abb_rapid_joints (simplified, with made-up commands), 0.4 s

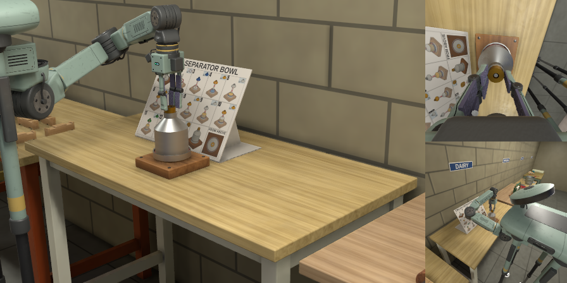R joints -22 105 65 111 66 106 164, 550 -245 198, -1 0 -100, -99 -16 1, 32. Torso joints 602. Base. Camera -437 -1724 645, 58 75 -31, 79 -62 -3
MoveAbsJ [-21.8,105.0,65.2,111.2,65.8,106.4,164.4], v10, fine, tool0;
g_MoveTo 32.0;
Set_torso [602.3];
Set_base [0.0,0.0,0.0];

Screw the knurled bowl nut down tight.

MoveAbsJ [-21.8,104.5,65.1,111.3,66.1,106.7,166.5], v10, fine, tool0;
g_MoveTo 43.9;
